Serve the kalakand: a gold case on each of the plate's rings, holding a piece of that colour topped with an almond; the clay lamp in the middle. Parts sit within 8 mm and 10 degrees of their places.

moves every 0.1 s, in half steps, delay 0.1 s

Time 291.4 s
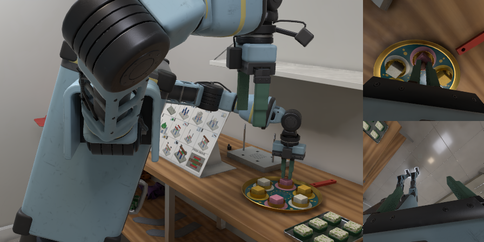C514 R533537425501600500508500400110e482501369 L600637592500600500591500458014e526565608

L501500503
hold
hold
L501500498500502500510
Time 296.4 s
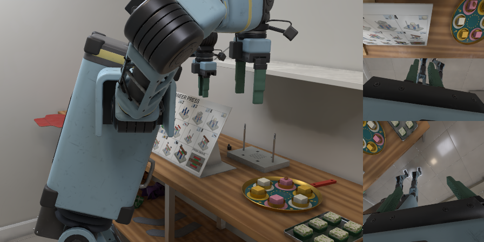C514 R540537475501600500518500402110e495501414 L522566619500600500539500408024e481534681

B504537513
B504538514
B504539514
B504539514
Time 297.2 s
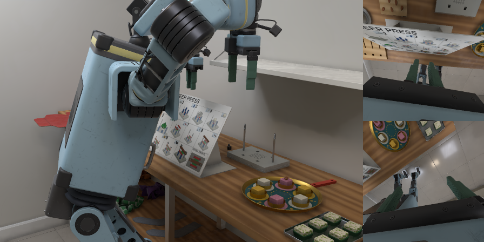C514 R541537520501600500528500404110e502501453 L510566661500600500548500412024e465534717

B504540514
B504539514
B504538514
B504537514
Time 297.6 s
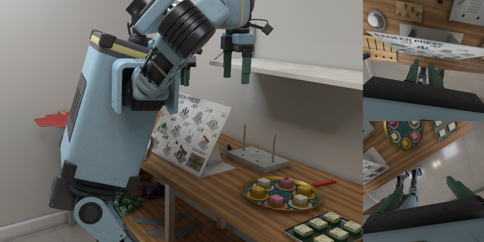C514 R541537538501600500531500405110e504501472 L504566679500600500551500414024e455534734

B504537514
B504536513
B504535512
B504533512
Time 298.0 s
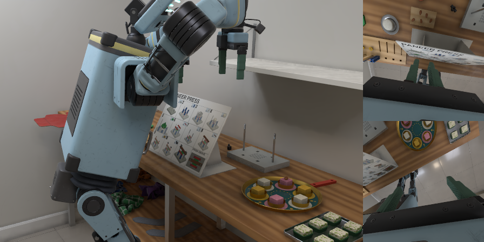C514 R539537558501600500535500406110e506501490 L497566697500600500554500416024e446534750

B504532512
B503531512
B503529511
B503527510
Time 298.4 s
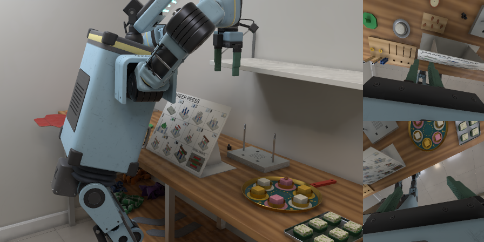C514 R537537575501600500538500408110e506501506 L490566712500600500557500418024e437534764

B503525509
B503523508
B502521507
B502519507
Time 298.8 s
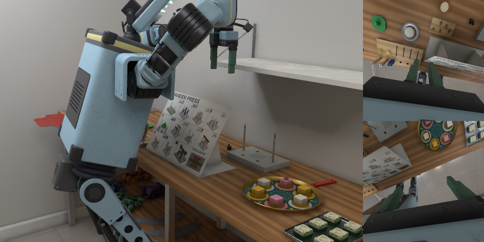C514 R536537589501600500541500409110e506501518 L484566724500600500560500420024e431534774

B502517506
B502514505
B501512505
B501510504
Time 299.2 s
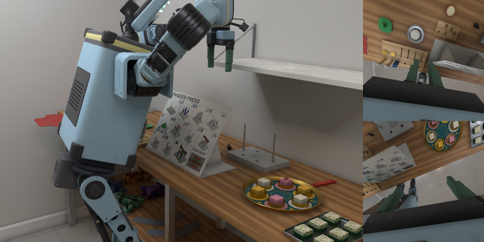C514 R534537595501600500542500409110e506501525 L481566730500600500561500421024e426534780

B501508503
B501505502
hold
hold
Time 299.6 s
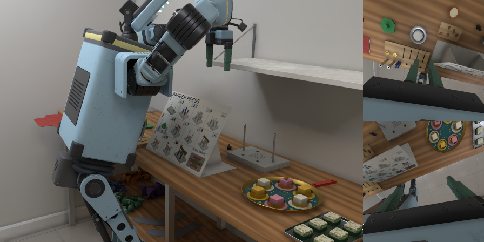C514 R534537599501600500543500410110e506501528 L480566733500600500561500421024e424534782

hold
hold
hold
hold
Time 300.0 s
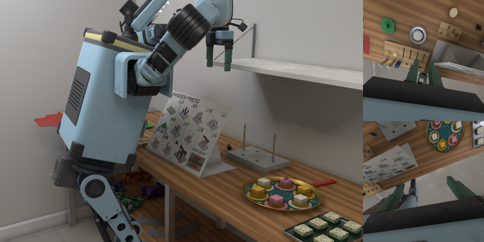C514 R534537598501600500543500410110e506501528 L480566733500600500561500421024e425534782

hold
hold
L506510506500504500500
L515526518500510500500
L530548531500518500500
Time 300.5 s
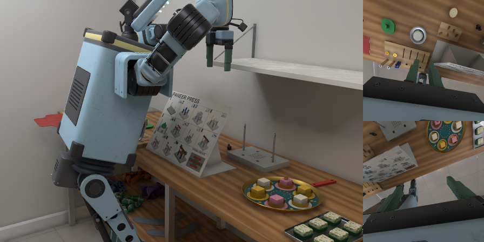C514 R534537598501600500543500410110e506501528 L481568734500600500559500420024e424535782

L542568541500528500500
L550582541500534500500
L554592536500536500500
L555600524500540500500e526536498
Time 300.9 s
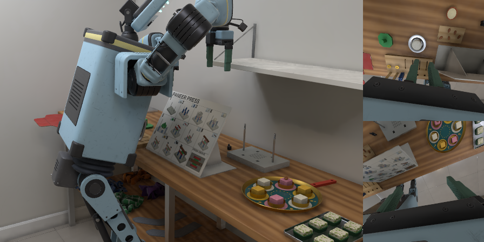C514 R534537598501600500543500410110e506501528 L490584742500600500541500409024e427544783

L554602507500542500500e533534496
L551604485501542498500e545538491
L544604466501540498500e552542487
L539604451500538500500e558544483
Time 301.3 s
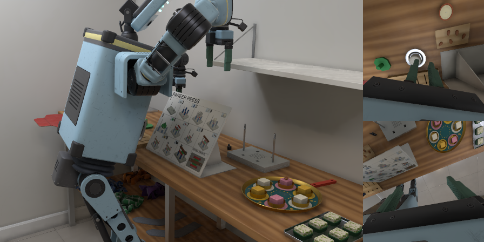C514 R534538598501600500543500410110e506501528 L501606742499600500511500401024e436552781

L537598445499534497500e557544478
L530592445499530497500
L522584450500524500500
L514562469500514500500
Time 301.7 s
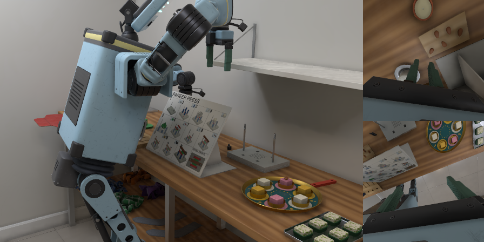C514 R534537598501600500543500410110e506501528 L508628731499600500486500401024e448562776

L507542483499508497500
L502520494
L499504497500500500500
hold
